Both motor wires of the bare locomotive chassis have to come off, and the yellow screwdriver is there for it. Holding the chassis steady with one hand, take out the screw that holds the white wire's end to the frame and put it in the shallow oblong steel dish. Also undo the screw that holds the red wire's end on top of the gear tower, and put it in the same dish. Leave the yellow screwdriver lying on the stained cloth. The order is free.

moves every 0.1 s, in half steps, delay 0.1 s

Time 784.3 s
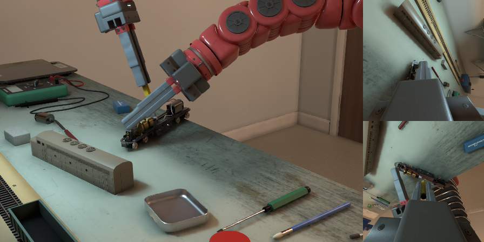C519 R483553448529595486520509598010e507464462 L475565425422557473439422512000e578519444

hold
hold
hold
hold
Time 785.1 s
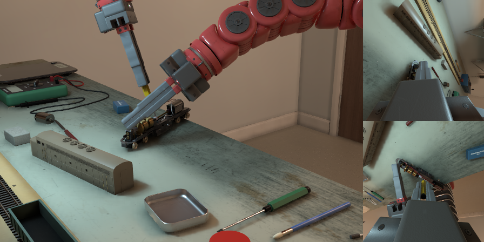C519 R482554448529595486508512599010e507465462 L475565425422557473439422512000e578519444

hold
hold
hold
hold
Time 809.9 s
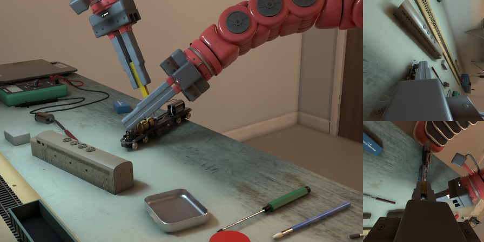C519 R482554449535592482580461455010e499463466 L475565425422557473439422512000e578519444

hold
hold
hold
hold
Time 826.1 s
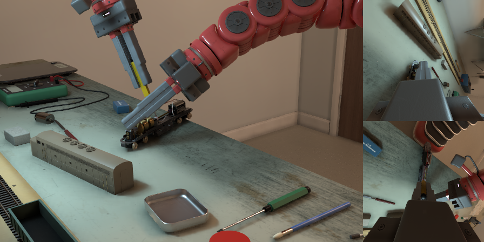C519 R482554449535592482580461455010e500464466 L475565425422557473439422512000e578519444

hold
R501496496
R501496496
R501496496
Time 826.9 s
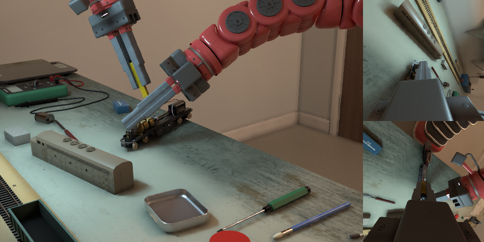C519 R481554448535592482580461455010e500465466 L475565425422557473439422512000e578519444

R499496504
R502496507
hold
hold
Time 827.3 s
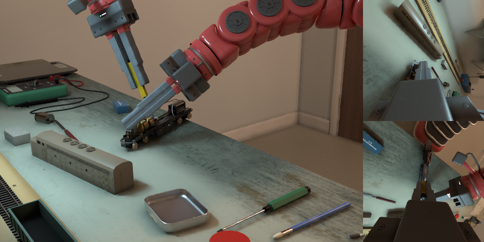C519 R481554449535592482580461455010e499465466 L475565425422557473439422512000e578519444

R502498501
hold
hold
hold
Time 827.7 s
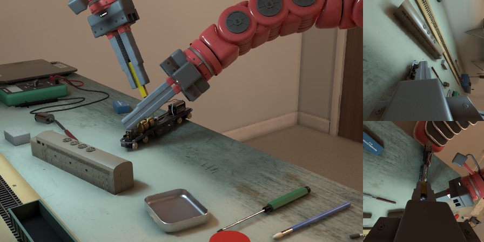C519 R481554449535592482580461455010e499465467 L475565425422557473439422512000e578519444

R506496502
R509498505
R510498503
R510498500
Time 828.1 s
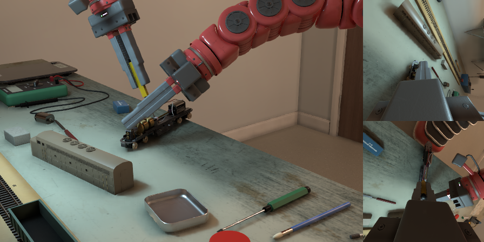C519 R481554449535592482580461455010e500465467 L475565425422557473439422512000e578519444

R507496498
R504496498
R501498498
R500498497
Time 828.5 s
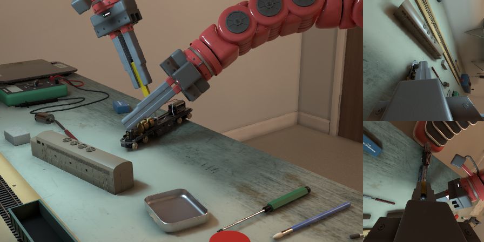C519 R482554449535592482580461455010e500464466 L475565425422557473439422512000e578519444

hold
R501496496
R501496496
R501496496
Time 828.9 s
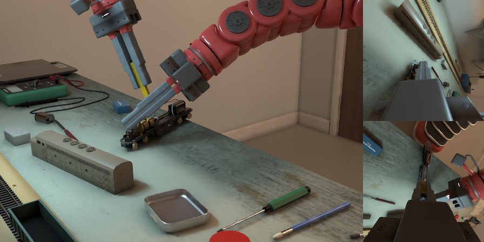C519 R482554449535592482580461455010e500464466 L475565425422557473439422512000e578519444

R501498496
R501498496
R500498497
R498496499
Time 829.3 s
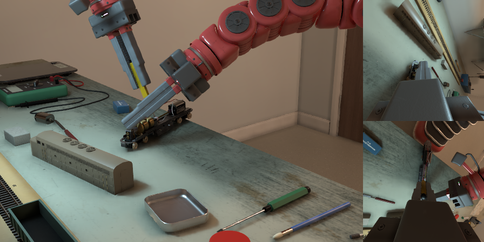C519 R481554448535592482580461455010e500465466 L475565425422557473439422512000e578519444

R499496504
R501496506
R502498507
hold
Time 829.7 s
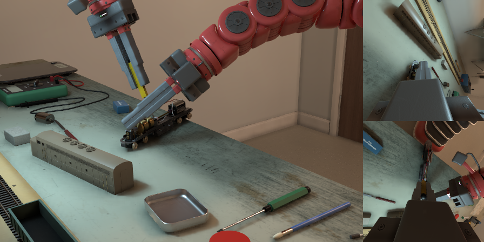C519 R481554448535592482580461455010e499465466 L475565425422557473439422512000e578519444

hold
hold
R504496498
R502496497
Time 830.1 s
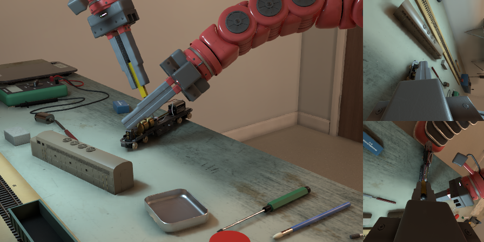C519 R481554449535592482580461455010e499465467 L475565425422557473439422512000e578519444

R505498497
R508498496
hold
R506496499
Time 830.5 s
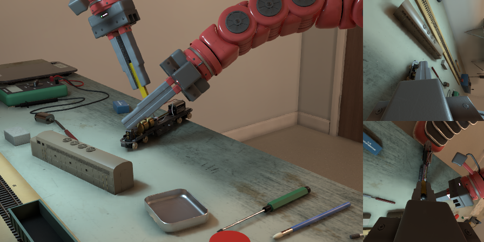C519 R481555448535592482580461455010e499465466 L475565425422557473439422512000e578519444

hold
hold
hold
hold
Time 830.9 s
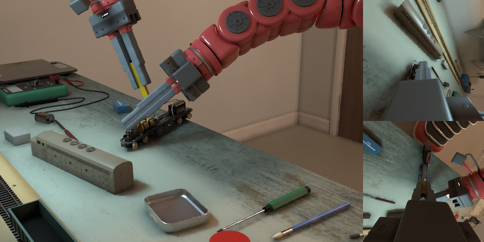C519 R482554448535592482580461455010e500464466 L475565425422557473439422512000e578519444

hold
hold
R504498501
hold
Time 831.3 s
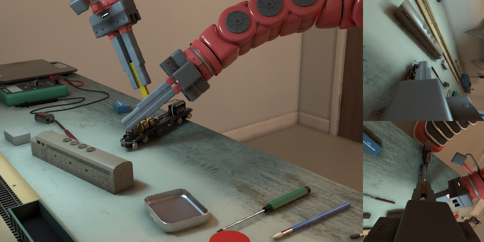C519 R482554448535592482580461455010e500464466 L475565425422557473439422512000e578519444

hold
R504496501
hold
hold
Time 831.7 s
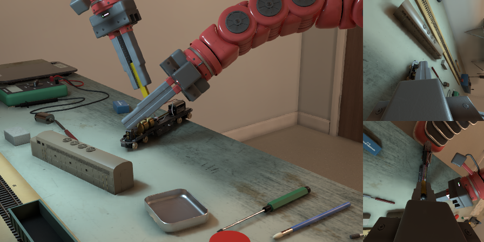C519 R482554448535592482580461455010e500464466 L475565425422557473439422512000e578519444

hold
hold
hold
R504498501
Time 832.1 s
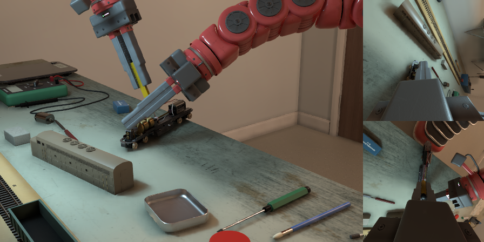C519 R482554449535592482580461455010e500464466 L475565425422557473439422512000e578519444

hold
hold
hold
R504496501
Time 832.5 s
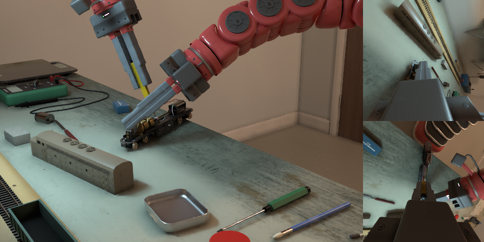C519 R482554449535592482580461455010e500464466 L475565425422557473439422512000e578519444

hold
hold
R506498502
hold
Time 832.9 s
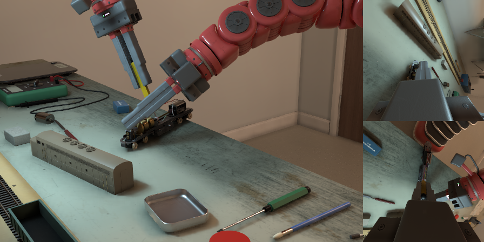C519 R482554449535592482580461455010e500464466 L475565425422557473439422512000e578519444

hold
hold
hold
hold
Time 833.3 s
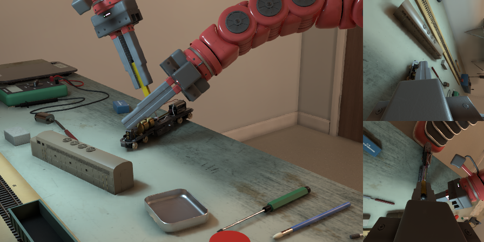C519 R482554449535592482580461455010e500464466 L475565425422557473439422512000e578519444

hold
hold
R502496501
hold
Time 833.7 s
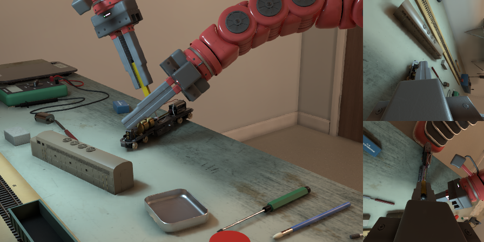C519 R482554449535592482580461455010e500464466 L475565425422557473439422512000e578519444

R497496500
R496496499
hold
hold
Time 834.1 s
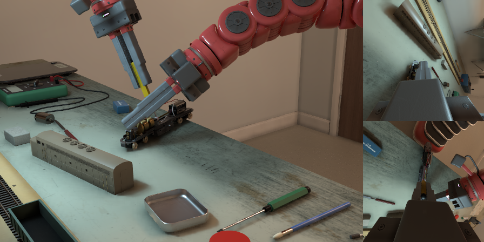C519 R482554449535592482580461455010e500464466 L475565425422557473439422512000e578519444

hold
hold
hold
hold
R501498498
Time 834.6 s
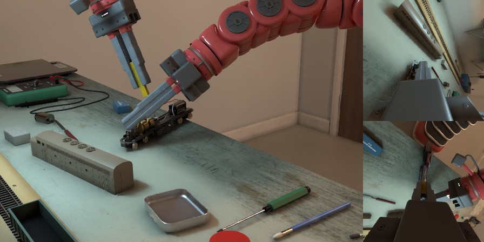C519 R481554449535592482580461455010e500464466 L475565425422557473439422512000e578519444

hold
hold
hold
R498496496
R498496493
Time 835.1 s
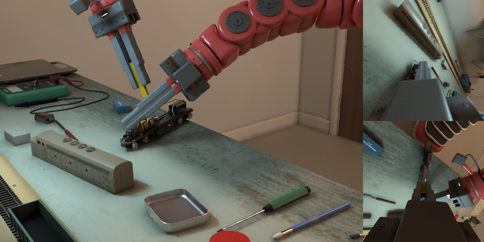C519 R481554449535592482580461455010e500465466 L475565425422557473439422512000e578519444

R498498493
R501500496
hold
R504500498
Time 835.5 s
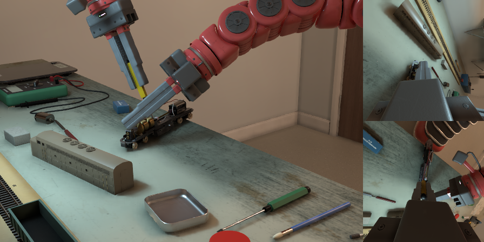C519 R480554448535592482580461455010e499465466 L475565425422557473439422512000e578519444

hold
hold
R504498501
hold
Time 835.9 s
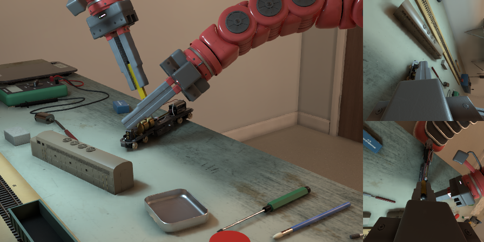C519 R481555448535592482580461455010e499466466 L475565425422557473439422512000e578519444

hold
hold
R503498502
hold
R505498504
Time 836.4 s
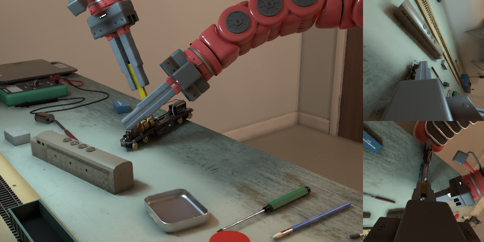C519 R481555448535592482580461455010e499465466 L475565425422557473439422512000e578519444

R506498505
hold
hold
R502498501
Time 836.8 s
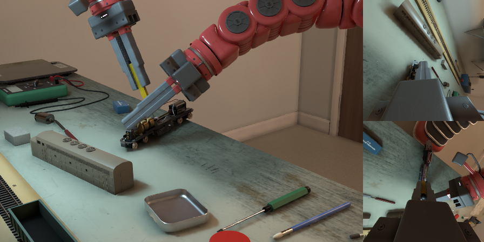C519 R481555448535592482580461455010e499465466 L475565425422557473439422512000e578519444

hold
hold
hold
R503498502
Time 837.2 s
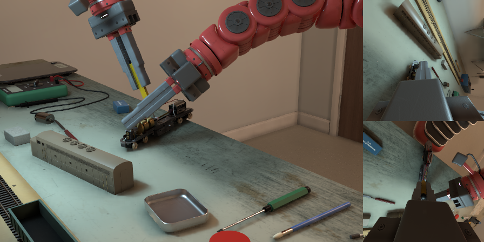C519 R481555448535592482580461455010e499465466 L475565425422557473439422512000e578519444

R505498504
R505498507
R506498505
R505498504
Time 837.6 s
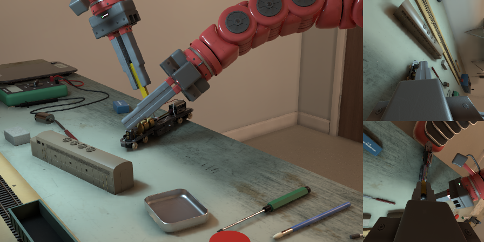C519 R481555449535592482580461455010e499465467 L475565425422557473439422512000e578519444

hold
hold
hold
hold
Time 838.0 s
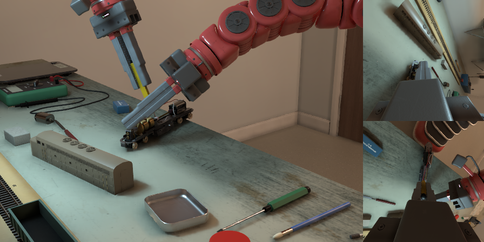C519 R482555449535592482580461455010e500464467 L475565425422557473439422512000e578519444

hold
R503496500
R501494498
R500490497
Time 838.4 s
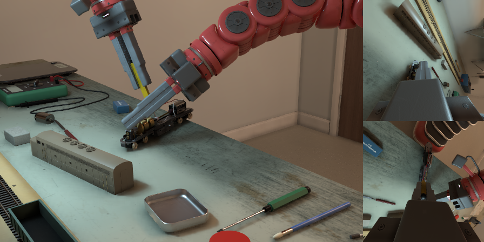C519 R482555450535592482580461455010e500464467 L475565425422557473439422512000e578519444

R498488496
hold
hold
R501496498
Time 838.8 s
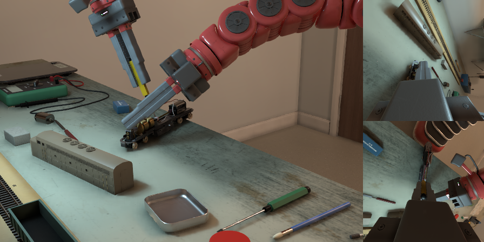C519 R481554449535592482580461455010e499464466 L475565425422557473439422512000e578519444

hold
hold
hold
hold
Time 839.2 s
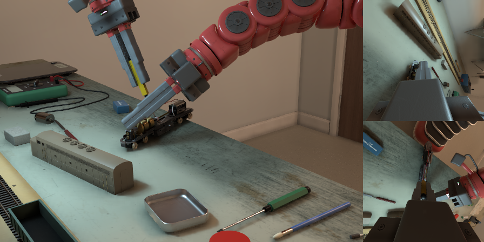C519 R481553449535592482580461455010e499464466 L475565425422557473439422512000e578519444

hold
hold
hold
R500498500498498499500
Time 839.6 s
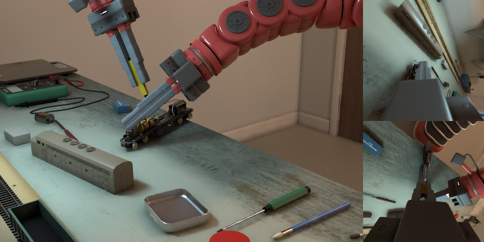C519 R481553449535592482580461455010e499464466 L475565425422557473439422512000e578519444

R498498499497496498500
R498498499495494496500
R500498497494492495500
R503500500492492497500
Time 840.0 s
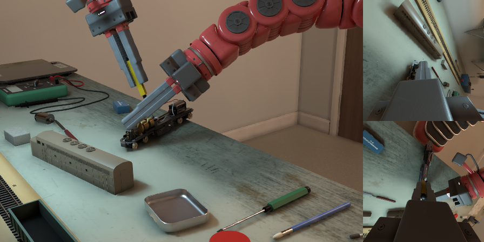C519 R480553449536592482581460457010e498466467 L475565425422557473439422512000e578519444

R500500500492492497500
R501498498
hold
hold
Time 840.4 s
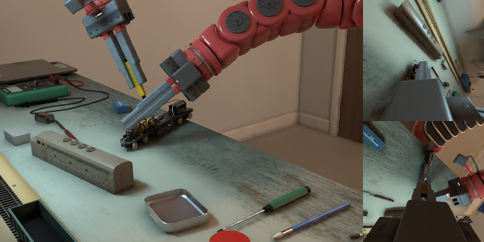C519 R480554449539590480581457462010e497469470 L475565425422557473439422512000e578519444

hold
hold
hold
hold
